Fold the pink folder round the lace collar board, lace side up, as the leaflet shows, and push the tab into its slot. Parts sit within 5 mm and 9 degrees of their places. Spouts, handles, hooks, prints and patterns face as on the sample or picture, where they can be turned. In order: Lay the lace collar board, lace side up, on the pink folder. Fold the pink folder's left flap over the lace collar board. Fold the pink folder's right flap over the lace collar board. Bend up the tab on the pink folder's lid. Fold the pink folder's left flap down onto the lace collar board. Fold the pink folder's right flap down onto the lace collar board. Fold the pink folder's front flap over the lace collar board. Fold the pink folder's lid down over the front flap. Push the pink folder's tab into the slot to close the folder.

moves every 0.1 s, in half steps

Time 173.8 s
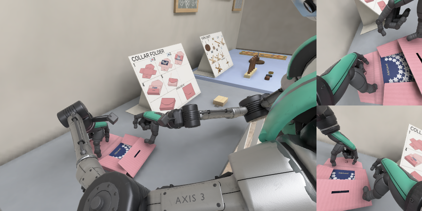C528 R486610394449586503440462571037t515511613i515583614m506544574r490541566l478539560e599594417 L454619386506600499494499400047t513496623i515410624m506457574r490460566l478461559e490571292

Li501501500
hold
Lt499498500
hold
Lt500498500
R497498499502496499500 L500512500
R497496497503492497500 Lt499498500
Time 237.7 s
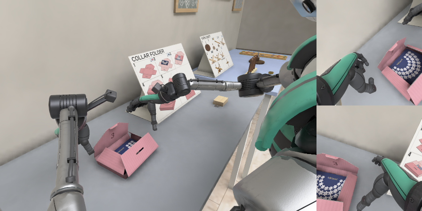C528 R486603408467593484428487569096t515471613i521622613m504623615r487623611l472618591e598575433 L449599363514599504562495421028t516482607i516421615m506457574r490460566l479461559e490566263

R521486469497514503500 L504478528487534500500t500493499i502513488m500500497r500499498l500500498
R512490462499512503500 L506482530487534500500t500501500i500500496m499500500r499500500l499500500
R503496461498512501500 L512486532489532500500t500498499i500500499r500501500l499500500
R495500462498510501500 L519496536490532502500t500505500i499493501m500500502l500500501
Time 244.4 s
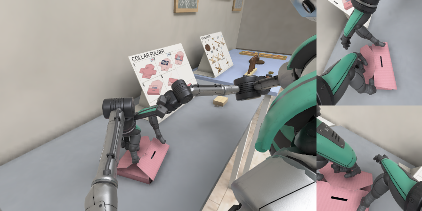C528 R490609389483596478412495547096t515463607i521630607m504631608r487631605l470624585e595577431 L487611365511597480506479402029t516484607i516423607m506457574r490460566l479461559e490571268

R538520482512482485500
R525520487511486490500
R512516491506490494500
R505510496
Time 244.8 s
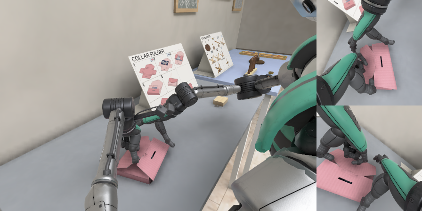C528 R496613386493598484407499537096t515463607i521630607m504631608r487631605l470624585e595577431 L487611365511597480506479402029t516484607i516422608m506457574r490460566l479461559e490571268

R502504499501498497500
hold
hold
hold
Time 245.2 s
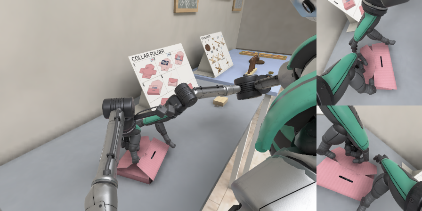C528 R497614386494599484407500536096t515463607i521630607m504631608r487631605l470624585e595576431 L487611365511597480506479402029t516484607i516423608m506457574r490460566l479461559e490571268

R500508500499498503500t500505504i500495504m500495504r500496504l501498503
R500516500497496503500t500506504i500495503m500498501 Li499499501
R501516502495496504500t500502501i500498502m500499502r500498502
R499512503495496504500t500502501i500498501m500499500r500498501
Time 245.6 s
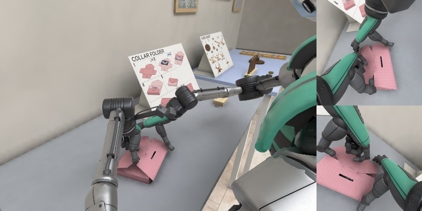C528 R496617386492598482406499534096t515467609i521626610m504628610r487627608l470622587e597577431 L487611365511597480506479402029t516484607i516423608m506457574r490460566l479461559e490571268

R501508502t500510506i499493504m500496502
Rt500501501i500499500m500499500
Rt500507504i500496503m500497502 Li500498500
Rt500502502i500499501m500499501r500495504l501496504
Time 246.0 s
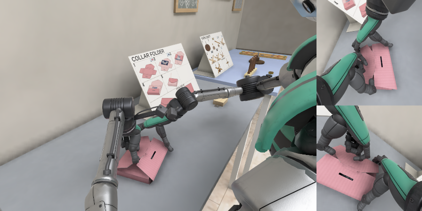C528 R497617386492598481406498533096t515473613i521622612m504625611r487626609l470622588e598578431 L487611365511597480506479402029t516484607i516422608m506457574r490460566l479461559e490571268

Rt500503502
R500498500t500499500i500501500m500500501r500495504l501496504
R500496500i500500501m500499501
Rt501500500l500498502
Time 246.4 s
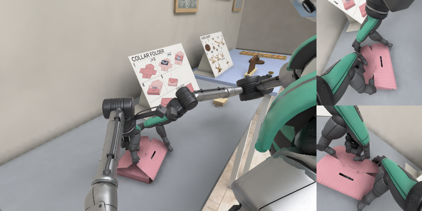C528 R497617386492598481406498533096t515472614i521622613m504624613r487620613l472617592e598578432 L487611365511597480507479402030t516484607i516422608m506457574r490460566l479461559e490571268

Rt500502501i500498501m500498501r500501500l500501500
Rt500504502i500497501m500498501 Li499500500
Rt500500501i500499501m500497503
Rt500505503i500496502m500499500r500497501l500498502
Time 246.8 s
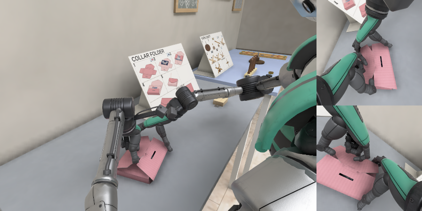C528 R497617386492598481406498533096t515474615i521621614m504622615r487621613l472617593e598578432 L487611365511597480506479402030t516484607i516422607m506457574r490460566l479461559e490571268

Rt501518508i500489505m500496501
Rt501526510i500485506m500494501
R498502501t500520507i500488504m500496501
R498506501500498500500t499514504i500488505m500496503r500497503l500497502
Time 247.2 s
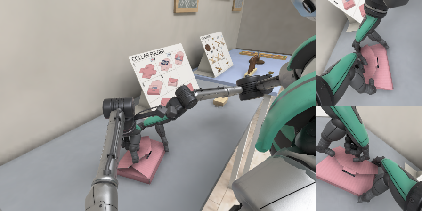C528 R496616386492598481406499533096t516486620i521615617m504617615r487618614l472615594e598577432 L487611365511597480506479402030t516484607i516422608m506457574r490460566l479461559e490571268

Rt498505501i500493503l500497503
Rt498501500i500495503m500499502r500496503l500497502
Rt498499499i500496502r500497502l500497502
Rt498497498i500497502m500500501r500497502l500497502
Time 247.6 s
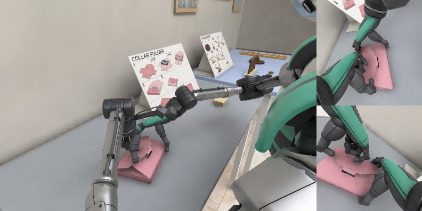C528 R496617387491598481406498533096t515483619i521614618m504616617r487614618l472611598e598577432 L487611365511597480506479402030t516484607i516422608m506457574r490460566l479461559e490571268

Ri500496502r500497502l500498502 L500498500i500501500
R500500500499500498500t499498499m500500501 L498492501
R498498501499500496500t500498500i500497502r500498501l500498501 L496488501
R498498501 L494490502
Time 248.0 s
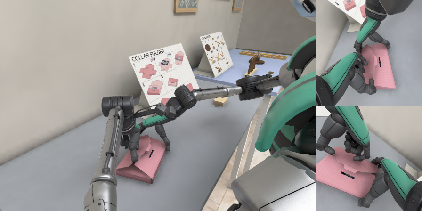C528 R496617387493598480406499533096t514479618i521614619m504616618r488611619l472608600e597577432 L487609365511597480506479402029t516484607i516423608m506457574r490460566l479461559e490570268

R498498501t501498500i499499501 L494492502
Rm500500501 L496494501
hold
hold
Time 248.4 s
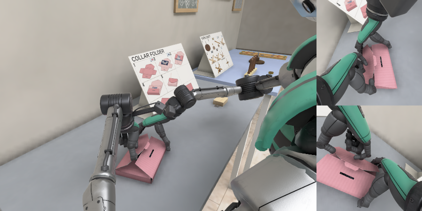C528 R496616387493598480405500533096t515478617i521614619m504616619r488611619l472608599e597577432 L486609365511597480506479402029t516484607i516423608m506457574r490460566l479461559e490570269

Rl500500501
Ri500499501
hold
hold
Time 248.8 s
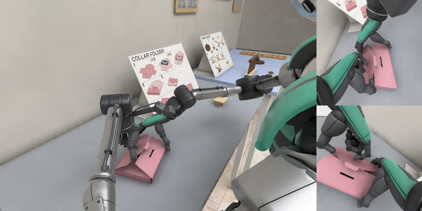C528 R496616387493598480405500533096t515478617i521615619m504616619r488611619l472608600e597577432 L486609365511597480506479402029t516484607i516423608m506457574r490460566l479461559e490570269

R496500501i500499500 L508504499506494500500
R492500503 L515508501511488500500i500499500
R484498504 L513510502513486502500
R479498506 L506510504513488502500
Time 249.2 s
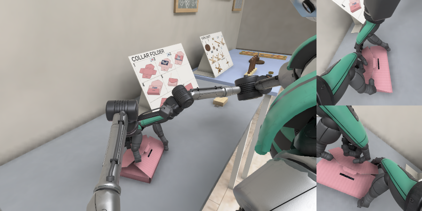C528 R493616387493598480405500532096t515478617i521614619m504616619r488611619l472608600e596577431 L488610366512599489515487402030t516484607i516422607m506457574r490460566l479461559e491571265

R476498509 L499510504509492501500
R477498508 L493506505
R483500506 L493504505
R489500504 L494502502
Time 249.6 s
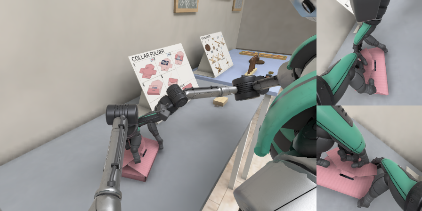C528 R489617389493598480405500532096t515478617i521614619m504616619r488611619l472608600e593577430 L487611367512599492517490402030t516484607i516422607m506457574r490460566l479461559e492572264

hold
R497498499 Li500501500
hold
hold
hold
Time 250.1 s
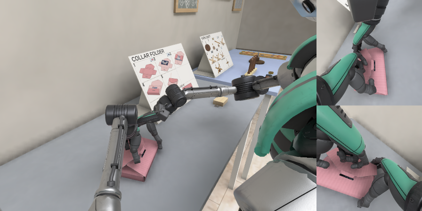C528 R489616389493598480405500533096t515478617i521614619m504616619r488611619l472608600e592577430 L487611367512599492517490402029t516484607i516422607m506457574r490460566l479461559e492572264

L504506499500494500500
L508510497500490500500
L508510497i500500501
L504508499
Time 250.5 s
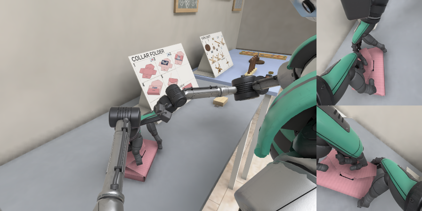C528 R489616389493598480405500533096t515478617i521614619m504616619r488611619l472608600e592577430 L488613366512599492521490403029t516484607i516422607m506457574r490460566l479461559e493573263

hold
hold
hold
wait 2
L500504500500498500500
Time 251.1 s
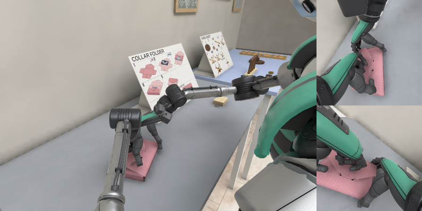C528 R489616389493598480405500533096t515478617i521614619m504616619r488611619l472608600e592577430 L488614366512599492522490403029t516484607i516422608m506457574r490460566l479461559e493573263

L502508499
L501508497i500500499
L501508497
L500508500
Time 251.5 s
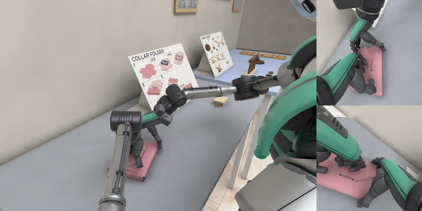C528 R489616389493598480405500533096t515478617i521614619m504616619r488611619l472608600e592577430 L488616366512599492522490403029t516484607i516422607m506457574r490460566l479461559e493573263

L500508500
hold
Li500500501
L500500500
hold
Rt497500500
Rt500499500
Ri500501500m500501500r500501500
Rt500499499i500502499m500502499r500502499l500501499 Li500499501
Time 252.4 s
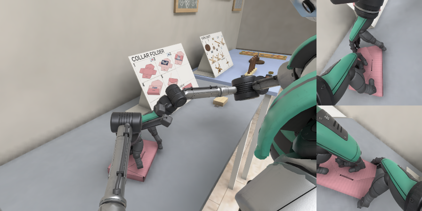C528 R489616389493598480405500533096t515476617i521615619m504617619r488612619l472608600e592577430 L488616366512599492522490403029t516484607i516423607m506457574r490460566l479461559e494573263

Rt500498498i500502498m500503498r500503498l500502498 Li499499501
Rt500496497i500505496m500505496r500508495l500507494
Rt500491493i500510492m500509492r500512491l499513489
Rt501491493i500510492m500509493r500509493l498516485
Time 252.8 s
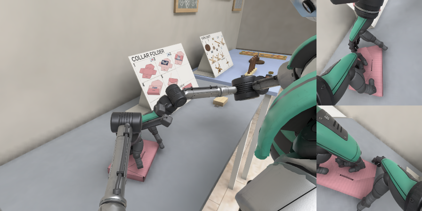C528 R489616389493598480405500533096t515469612i521622613m504624613r487621613l472615595e592577430 L488616366512599492522490403029t516484607i516423607m506457574r490460566l479461559e494573263

Ri500507494m500506495r500508493
Rr500506495 Li500498501
hold
Li499498501
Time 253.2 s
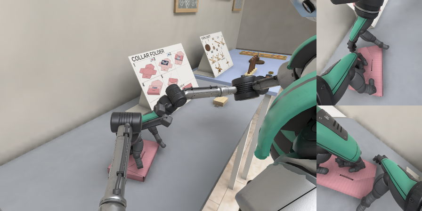C528 R489616389493598480405500533096t516466609i521627609m504628610r487628607l470622587e592577430 L488616366512599492522490403029t516484607i516423607m506457574r490460566l479461559e494573263

R501496502 L500500500
R501486502 L499490498
R502474506 L499476492
R510458509 L500458477
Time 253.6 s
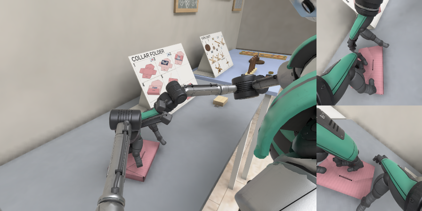C528 R489613390493598480406500533096t515466609i521627609m504628610r487629606l470622587e592576430 L488613365512599492522490403030t516484607i516421608m506457574r490460566l479461559e493573262

R522444513 L502448459i500501499
R538440518 L502444440
R551442522e537470531 L501448427
R556448524 L502452425
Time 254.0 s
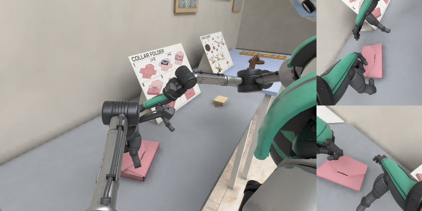C528 R498600394492598480406499533096t515466609i521627609m504628610r487629606l470622587e598571435 L488601352512599493523490403030t516484607i516422607m506457574r490460566l479461559e494565251

R551454522 L501458432
R540468515499498498500 L501468449
R526480512 L500480466
R511490507 L500492483
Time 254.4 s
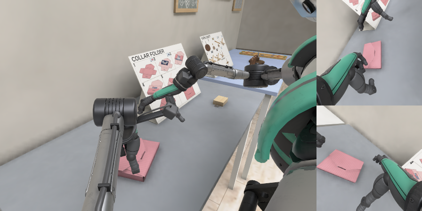C528 R505594397493598480405500532096t515466609i521627609m504628610r487629606l470622587e605567439 L488595342512599493523490403030t516484607i516422607m506457574r490460566l479461559e498555239

hold
R500500500
L500498500
L500498500
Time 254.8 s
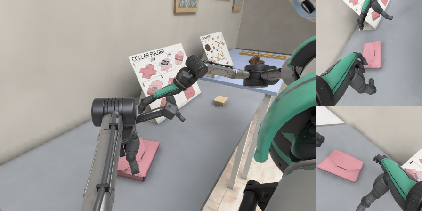C528 R505594397493598480405500532096t515466609i521627609m504628610r487629606l470622587e605567440 L488595342512599492522490403030t516484607i516422607m506457574r490460566l479461559e498554239

hold
hold
L496498495t499506507i499495508
L491494488t499510513i499489516
L485490482t499514516i500488516
